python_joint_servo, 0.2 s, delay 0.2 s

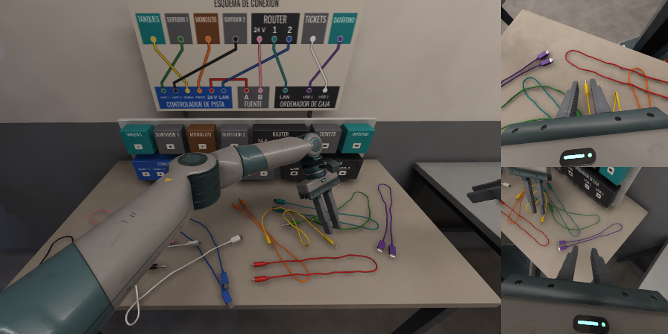R joints 110 96 -94 107 107 -74 -24, 507 -551 241, 47 33 -82, 58 -81 0, 30. L joints 82 -12 -91 49 119 -83 -87, 546 -251 67, -47 -33 -82, -57 82 0, 27. Torso joints 647. Base. Head 0 36. Camera 140 -2 589, 81 0 -59, 0 -100 0
right.servo_j([1.924, 1.668, -1.633, 1.864, 1.866, -1.295, -0.414])
right.gripper.move(0.030)
left.servo_j([1.439, -0.218, -1.586, 0.853, 2.078, -1.443, -1.523])
left.gripper.move(0.027)
torso.move(0.647)
base.move(0.000, 0.000, 0.000)
head.move(-0.002, 0.628)

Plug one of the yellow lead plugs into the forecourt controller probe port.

right.servo_j([1.924, 1.668, -1.633, 1.863, 1.867, -1.296, -0.414])
left.servo_j([1.368, -0.232, -1.599, 0.810, 2.033, -1.418, -1.567])
left.gripper.move(0.024)
